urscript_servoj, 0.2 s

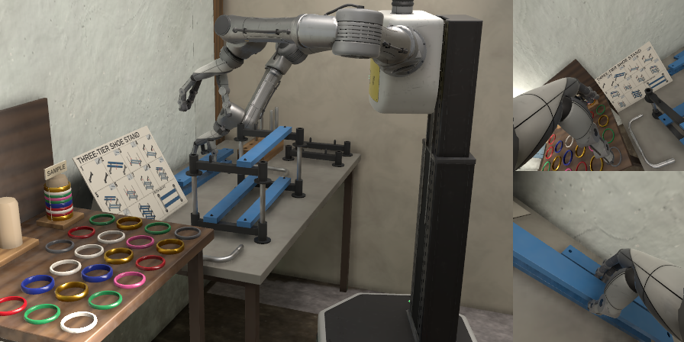R joints 65 54 -115 78 22 -32 117, 711 -386 58, 0 0 -100, 95 -31 0, 39, tips 14 22 134, 26 78 136, 7 78 135, -11 45 64. L joints 72 90 -67 110 -97 50 -151, 595 321 434, 7 -2 -100, -97 25 -7, 104, tips 9 10 133, 25 -112 135, 6 -113 135, -11 -113 131. Torso joints 742. Base. Camera 356 2009 809, 6 -95 -31, -100 -7 0
servoj([1.1293, 0.9385, -2.0149, 1.3580, 0.3799, -0.5659, 2.0501]) # right
rq_move(158) # right
set_thumb([0.014, 0.022, 0.134]) # right
set_index([0.026, 0.078, 0.136]) # right
set_middle([0.007, 0.078, 0.135]) # right
set_ring([-0.011, 0.045, 0.064]) # right
servoj([1.2627, 1.5740, -1.1653, 1.9133, -1.6974, 0.8718, -2.6386]) # left
rq_move(0) # left
set_thumb([0.009, 0.010, 0.133]) # left
set_index([0.025, -0.112, 0.135]) # left
set_middle([0.006, -0.113, 0.135]) # left
set_ring([-0.011, -0.113, 0.131]) # left
set_torso([0.742])
set_base([0.000, 0.000, 0.0000])

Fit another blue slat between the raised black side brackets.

servoj([1.1396, 0.9385, -2.0271, 1.3625, 0.3863, -0.5632, 2.0536]) # right
rq_move(194) # right
set_thumb([0.016, 0.049, 0.127]) # right
set_index([0.025, 0.063, 0.133]) # right
set_middle([0.006, 0.065, 0.131]) # right
set_ring([-0.011, 0.045, 0.062]) # right
set_base([0.000, 0.000, -0.0001])
